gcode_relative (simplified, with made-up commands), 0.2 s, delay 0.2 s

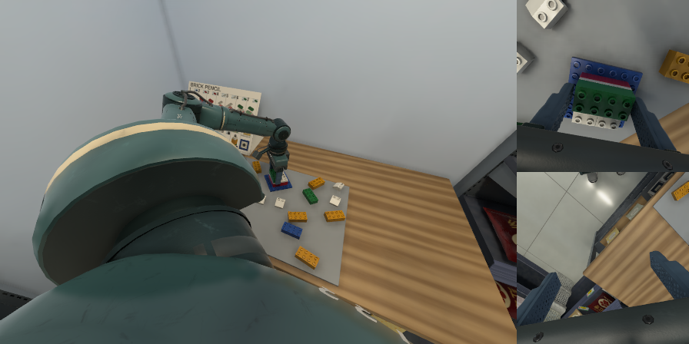R 346 -102 388, 0 0 -100, 0 100 0, 110. L 395 501 55, 0 1 -100, 27 96 1, 70. Base. Head 60 43. Camera 70 72 574, 36 63 -69, 87 -50 0

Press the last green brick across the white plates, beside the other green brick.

T2 G91 G1 X12.3 Y-22.9 Z12.4 A-0.2 B0.1 C0.7 S69.7
